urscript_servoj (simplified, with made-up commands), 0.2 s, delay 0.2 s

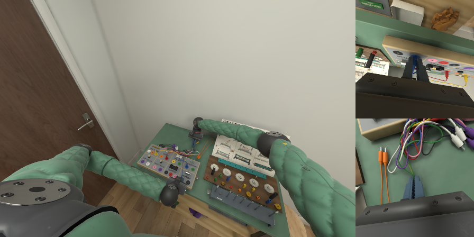R joints 71 3 -105 56 -77 78 -125, 782 140 20, -39 3 -92, 6 100 0, 3. L joints 35 50 -95 133 -15 -81 93, 470 139 49, 71 -4 -70, 6 100 0, 11. Torso joints 897. Camera 143 36 827, 72 28 -63, 36 -93 0
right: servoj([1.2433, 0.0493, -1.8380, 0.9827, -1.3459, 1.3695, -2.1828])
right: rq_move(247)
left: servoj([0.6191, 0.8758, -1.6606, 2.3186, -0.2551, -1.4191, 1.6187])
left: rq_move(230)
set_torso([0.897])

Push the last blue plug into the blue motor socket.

right: servoj([1.2720, 0.0355, -1.8634, 0.9615, -1.4412, 1.2754, -2.1667])
right: rq_move(255)
left: servoj([0.6204, 0.8747, -1.6610, 2.3098, -0.2317, -1.4086, 1.6158])
left: rq_move(255)
set_torso([0.896])
